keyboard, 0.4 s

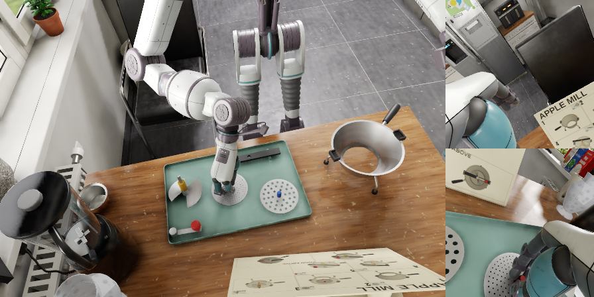R -81 857 473, 0 100 1, -44 1 -90, 3, tips 21 46 153, 34 67 154, 9 72 154. L 346 470 223, 0 100 0, -8 0 100, 119, tips 22 14 152, 30 -130 154, 6 -130 154. Camera 1645, -10 81 58, 99 12 0

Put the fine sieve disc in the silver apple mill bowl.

R> d1 r16 w1 x3 thumb 1 4 -2 index 0 -3 -1 middle 0 -2 -1
